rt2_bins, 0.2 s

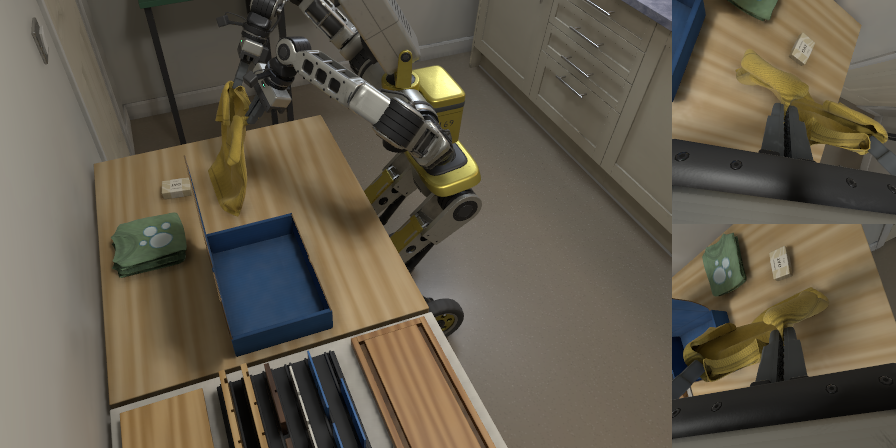R 467 -72 260, 50 23 -83, -10 -94 -31, 3. L 463 83 260, 51 -20 -83, 13 -94 31, 3. Base. Camera 613 1231 1052, -21 -67 -71, -95 32 -2

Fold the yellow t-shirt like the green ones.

0 116 128 126 128 132 128 253 116 127 126 128 133 129 252 128 128 128
